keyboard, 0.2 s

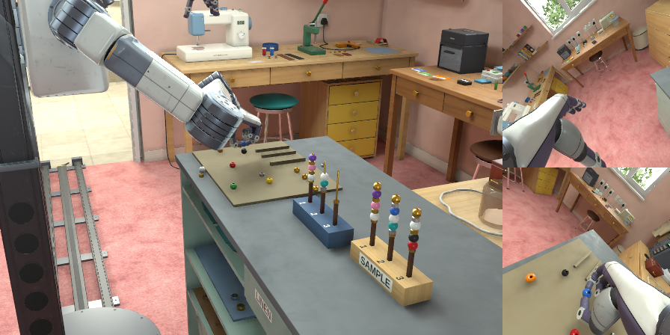R -20 542 1508, 1 100 0, 81 -1 58, 4, tips 18 33 106, 19 60 108, 6 44 65, -10 42 58, -22 42 52. L -164 207 1894, 0 100 0, -79 0 -61, 96, tips 15 12 123, 21 -106 124, 4 -106 125, -13 -107 122, -28 -104 102. Base. Camera 591, 0 37 93, 100 0 0

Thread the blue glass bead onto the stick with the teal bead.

R> d18 r17 s40 x4
